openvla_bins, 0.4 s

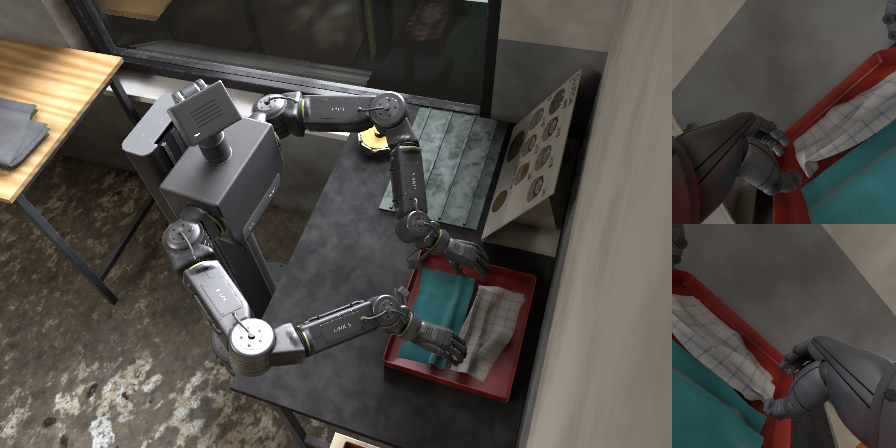R 262 289 1410, 44 61 66, 82 2 -57, 42, tips 13 12 104, 17 67 105, 3 67 105, -11 68 102, -22 66 93. L 336 126 1509, 44 61 66, -82 -2 57, 34, tips 12 -16 104, 18 -65 105, 3 -59 105, -12 -61 103, -23 -67 92. Base. Camera 1422, -14 -56 -81

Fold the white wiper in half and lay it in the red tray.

133 131 131 135 111 139 104 128 132 128 128 124 128 128 125 128 128 125 128 128 128 128 134 136 127 135 111 138 112 128 128 128 128 128 128 128 127 128 129 128 128 128 128 128 128 128 128
